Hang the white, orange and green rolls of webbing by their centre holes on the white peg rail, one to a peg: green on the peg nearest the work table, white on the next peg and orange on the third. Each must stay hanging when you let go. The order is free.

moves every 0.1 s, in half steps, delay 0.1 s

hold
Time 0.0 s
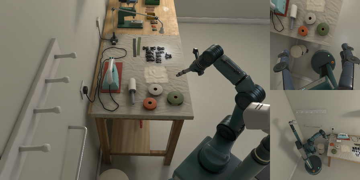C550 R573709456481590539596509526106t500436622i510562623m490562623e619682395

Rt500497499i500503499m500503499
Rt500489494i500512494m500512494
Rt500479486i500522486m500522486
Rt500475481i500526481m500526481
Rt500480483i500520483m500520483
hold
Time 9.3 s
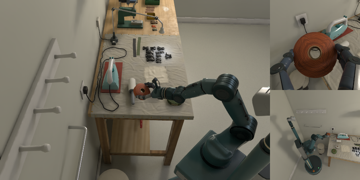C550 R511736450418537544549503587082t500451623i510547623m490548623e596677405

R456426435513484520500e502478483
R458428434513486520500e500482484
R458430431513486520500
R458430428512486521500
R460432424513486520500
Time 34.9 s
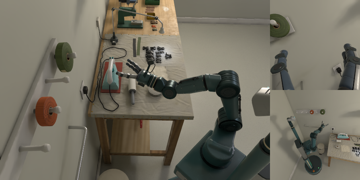C550 R493683438410485541534534588106t500434620i510566621m490566621e596670403

R557578555488512476500
R555578556488512476500
R553578557490512475500
R553580557489512473500
R552580556489512473500
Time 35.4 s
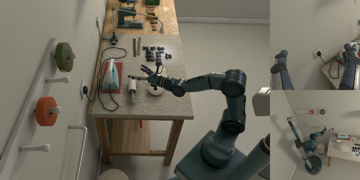C550 R508705453414510551551533580106t500434620i510566621m490566621e601670404

R551580557488512476500
R548580557488512476500
R548582557490512475500e493516521
R548582557490512475500
R548582557488512476500
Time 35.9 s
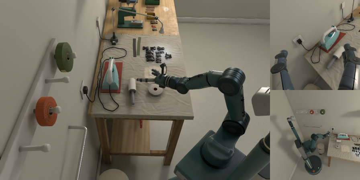C550 R521728469425533557566527570106t500434620i510566621m490566621e600673409

R545584556488512476500
R541586557490512475500
R541586557490514475500
R541586554490514475500
R538586554490512475500
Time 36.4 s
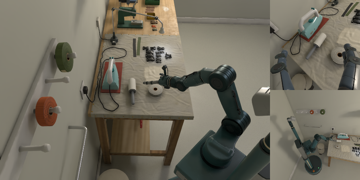C550 R533751484442554561578517560106t500434620i510566621m490566621e594679421

R535588554488512476500
R532590553488512476500
R530592550490512475500
R525594547491512476500
R517592543492510481500
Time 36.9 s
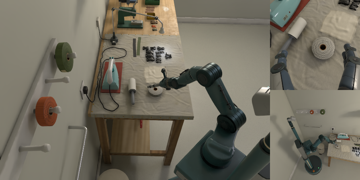C550 R541776498462571559586504550106t500434620i510566621m490566621e584691436

R509578531496506488500
R505556519
R503528507
R503508500
hold
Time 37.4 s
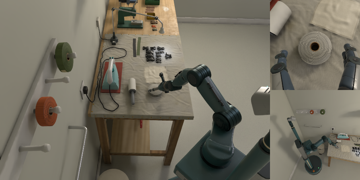C550 R542789504468574559588500548106t500434620i510566621m490566621e580700443

hold
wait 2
R499498498
R498498497
hold
hold
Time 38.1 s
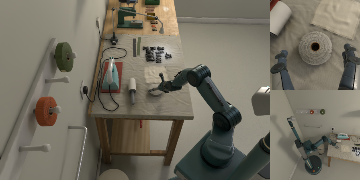C550 R542789503468574559588500548106t500434620i510566621m490566621e580700443

hold
R495512509
R491526520
R489538519
R493540513
R498536507
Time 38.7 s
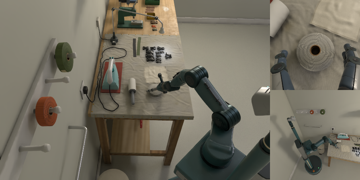C550 R540796507468574559588500548106t500434620i510566621m490566621e577707447

R501528502e499530506
R500514497e502516499
R500504497e498508501
Re498502501
hold
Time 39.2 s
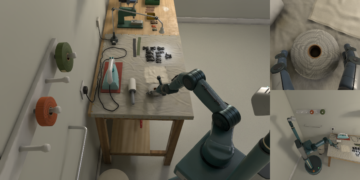C550 R540801508468574559588500548106t500434620i510566621m490566621e577711447

Rt500505502i500496502m500497502
Rt500506502i500495502m500496502
Rt500508502m500495502
Rt500506501i500496501m500495501
Rt500504500i500494500m500494500
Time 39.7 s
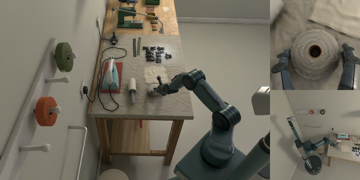C550 R540801508468574559588500548106t500441622i510562623m490562623e577711447

Rt500503500
Rt500503500i500496500m500496500
Rt500499500i500495500m500495500
Rt500497500i500495500m500495500
Rt500504501i500497501m500497501
Rt500517503i500490502m500490502
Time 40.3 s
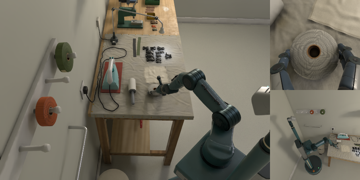C550 R540801508468574559588500548097t500442622i510553623m490553623e577711447

Rt500529503i500482503m500482503
R502496499t500529501i500478502m500477502
R502482499t500530500i500476501m500476501
R502462499
R500446497m500475501
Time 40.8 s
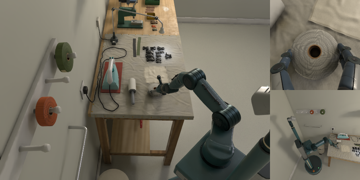C550 R540796508468574559588500548092t500446623i510552624m490552624e578708447

R500438497m500476501
R500446497
R502460499
R502478499
hold
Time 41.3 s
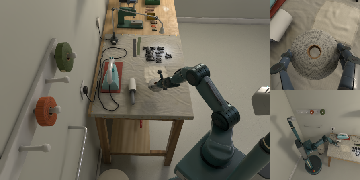C550 R540786508468574559588500548092t500446623i510552624m490552624e579699444

hold
hold
R498472491501498504500
R495442484502498512500
R491420469504498517500
R482410455505496522500
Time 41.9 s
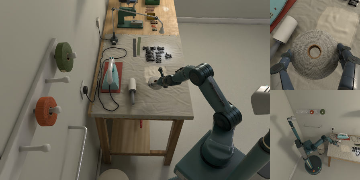C550 R538776505462571559587506549092t500446623i510552624m490552624e584694439

R476408445506494523500
R471410438506494523500
R469414435503496523500e533466438
R468418431503496523500e530468438
R468418428503494523500e525462444
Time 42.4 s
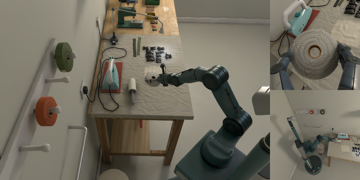C550 R530750487444557560581523553092t500445623i510552624m490553624e593683422

R465420428505494522500e520460448
R464422429506494523500e520468448
R464424429506494523500
R465424428504496525500
R464428426503496523500
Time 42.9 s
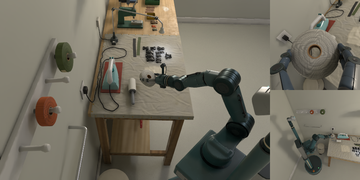C550 R521730468431541560572538558093t500445622i510552624m490553624e599675409

R461428426505494522500
R461428426505494522500
R460428427504494525500
R460428427504496525500
R458428426505496522500
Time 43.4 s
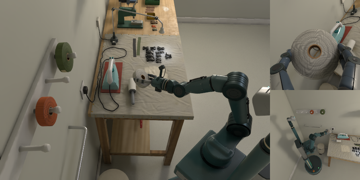C550 R510710448422523558561549563093t500445623i510552624m490553624e602670400

R458430426505494522500
R458430426506494523500
R457430427504494525500e487494500
R457432427504494525500e481492508
R455434428505496522500e471494508
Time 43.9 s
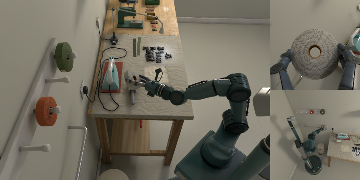C550 R500693430416505554547557567093t500445623i510552624m490553624e601669398

R455432428505496522500e464498503
R454432427506496523500
R454432427506494523500
R453432428504494525500
R451432429504494525500
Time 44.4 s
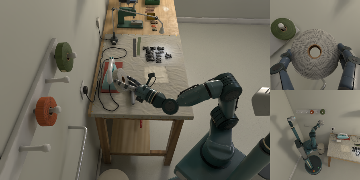C550 R487675411415485551532563571093t500445623i510552624m490553624e589669397

R449434430506496523500
R448434432506496523500
R446434433504494525500
R446434436504494525500
R443434438506494523500
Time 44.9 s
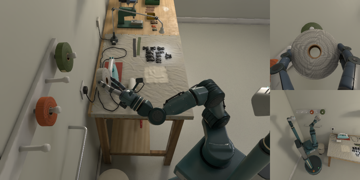C550 R472657393418466547515565575093t500445623i510552624m490553624e571674391

R437434443505496519500
R434438453503498513500
R444452468
R459466484
R481480495
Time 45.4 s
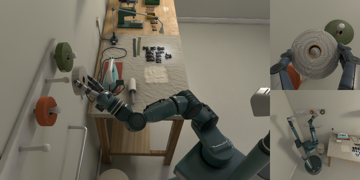C550 R456644382421457545508564576093t500445623i510552624m490553624e551679383

hold
hold
hold
hold
hold
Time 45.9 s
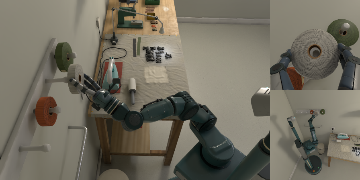C550 R455643382421457544508564576093t500445623i510552624m490553624e550679383

R506498501
hold
R507498502
hold
hold
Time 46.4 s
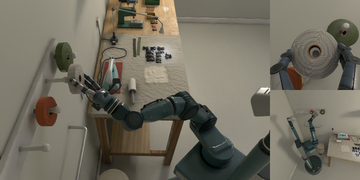C550 R455643382421457544508564576093t500445623i510552624m490553624e551679383

hold
R494502499
R484504500
R479504499
R480502501
R480500501
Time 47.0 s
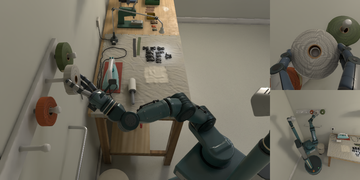C550 R450644382421457544508564576093t500445623i510552624m490553624e546681382

R480498503
R477500500
R474500500
R470502501
R470502501
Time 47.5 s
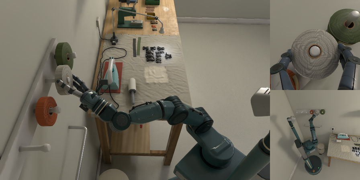C550 R442645382421457544508564576092t500446623i510553623m490553623e539684379

R470506501
R477508500
R490506500
hold
hold
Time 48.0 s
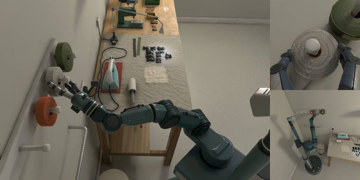C550 R437647382421457544508564576093t500446622i510553623m490553623e534686378

hold
R503498500
hold
Rt500515502i500488502m500488502
R506500501t500499500i500500501m500500501
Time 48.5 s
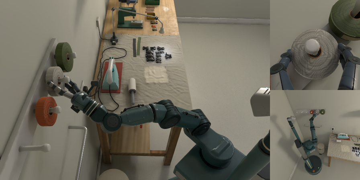C550 R437647382421457544508564576094t500445622i510553624m490553623e534686378

Rt500499500i500501500m500502500
R507498499t500498500i500502500m500502500
R520498499t500497500i500503500m500503500
R540496499t500492500i500508500m500507500
R563494498t500490498i500511498m500510498
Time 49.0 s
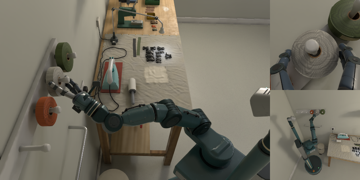C550 R440647382421457544508564576105t500439622i510559623m490559623e538685379

R584496499
R596500498m500504498
R596504498i500501499
R583508498
R562510497
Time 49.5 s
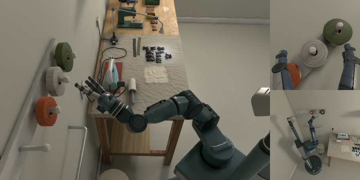C550 R465648382421457544508564576106t500432620i510566621m490566621e558678385

R537510498
R516504500
hold
R503498500
hold
